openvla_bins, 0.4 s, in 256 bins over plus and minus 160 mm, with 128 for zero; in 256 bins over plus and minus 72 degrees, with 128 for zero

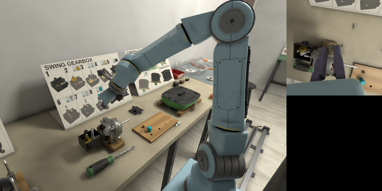R -153 28 679, -54 63 55, 36 -41 83, 14. Base. Camera 509, 7 -88 -47

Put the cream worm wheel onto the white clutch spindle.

112 139 86 131 102 114 0 128 128 128
